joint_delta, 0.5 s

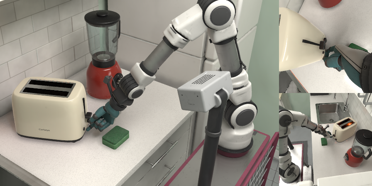R joints -52 14 -11 129 -29 3 162, 686 280 990, 33 83 -45, 34 -55 -77, 0, tips 33 78 94, 29 110 121, 6 40 64, -10 37 59. Camera -66 1066 1841, 47 -70 -54, -82 -57 2

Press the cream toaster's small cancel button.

R524509521486505504491500t500500500i500500500m500500500r500500501
